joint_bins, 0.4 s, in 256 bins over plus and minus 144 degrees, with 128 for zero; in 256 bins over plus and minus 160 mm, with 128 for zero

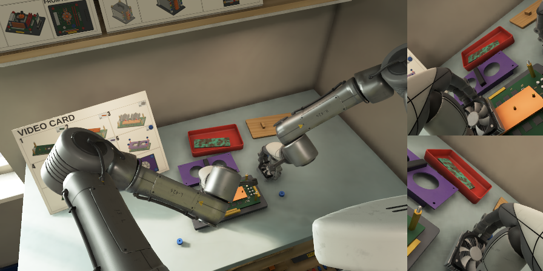R joints 99 46 -125 102 -137 39 -73, 628 -184 845, 0 -1 -100, 100 4 0, 57, tips 13 14 134, 26 87 135, 6 88 135, -11 44 67. L joints 94 40 -117 126 34 -69 128, 564 43 897, 0 0 -100, -100 -1 0, 58, tips 13 -14 134, 26 -87 135, 7 -91 135, -11 -46 60. Torso joints 731. Base. Camera 33 223 1734, 67 -19 -72, -31 -95 -3

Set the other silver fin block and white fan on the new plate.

128 128 128 128 128 128 128 104 128 128 128 128 128 128 128 128 128 128 129 125 127 128 128 128 128 128 128 108 128 128 128 128 128 128 128 128 128 128 128 128 128 128 128 128
